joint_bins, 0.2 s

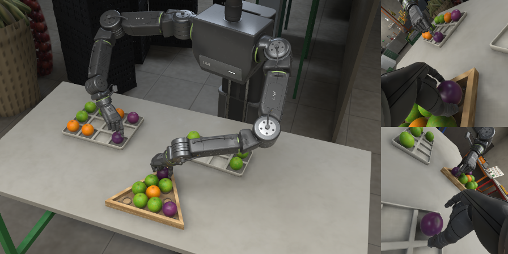R joints 80 71 -109 99 121 -41 -70, 444 -293 73, 0 1 -100, 27 96 1, 47, tips 12 -1 105, 12 80 106, 5 36 62, -8 34 55, -18 33 50. L joints 57 23 -74 76 87 -58 -49, 512 -4 51, 0 0 -100, 1 100 0, 30, tips 13 -9 105, 13 -67 106, 5 -37 53, -9 -36 47, -18 -36 43. Torso joints 780. Base. Camera 1379 690 1191, -64 -42 -64, -56 83 1

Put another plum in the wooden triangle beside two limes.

128 127 128 129 127 129 130 150 128 128 128 128 128 128 128 128 128 128 128 128 128 128 128 128 129 128 128 128 128 128 48 128 128 128 128 128 128 128 128 128 128 128 128 128 128 128 128 128 128 128
